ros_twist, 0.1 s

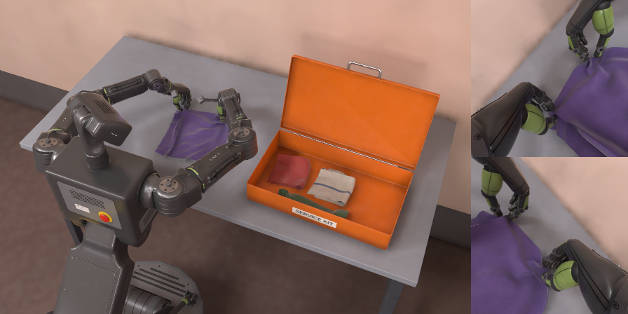R 662 -98 32, -3 7 -100, 90 43 0, 11, tips 15 35 124, 22 59 126, 4 62 125, -13 65 123, -29 65 110. L 657 77 29, -3 -5 -100, -92 40 0, 14, tips 14 -34 124, 20 -61 126, 4 -64 125, -14 -63 122, -29 -66 110. Base. Camera -785 -818 1562, 61 28 -74, 39 -92 -2

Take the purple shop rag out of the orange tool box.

right_twist: {linear: {x: 0.002, y: -0.005, z: -0.005}, angular: {x: 0.00, y: 0.00, z: 0.00}}
right_gripper: {position: 0.034}
right_thumb: {thumb_x: -0.007, thumb_y: 0.014, thumb_z: 0.005}
right_index: {index_x: 0.006, index_y: -0.041, index_z: -0.002}
right_middle: {middle_x: 0.000, middle_y: 0.000, middle_z: 0.000}
right_ring: {ring_x: 0.005, ring_y: 0.001, ring_z: -0.013}
right_little: {little_x: 0.003, little_y: 0.014, little_z: -0.002}
left_twist: {linear: {x: 0.006, y: 0.008, z: -0.006}, angular: {x: 0.00, y: 0.00, z: 0.00}}
left_gripper: {position: 0.033}
left_thumb: {thumb_x: -0.013, thumb_y: -0.022, thumb_z: 0.004}
left_index: {index_x: 0.003, index_y: 0.020, index_z: 0.010}
left_middle: {middle_x: 0.001, middle_y: 0.019, middle_z: -0.003}
left_ring: {ring_x: -0.010, ring_y: -0.057, ring_z: -0.004}
left_little: {little_x: 0.006, little_y: -0.029, little_z: 0.000}
cmd_vel: {linear: {x: 0.000, y: 0.000}, angular: {z: 0.00}}
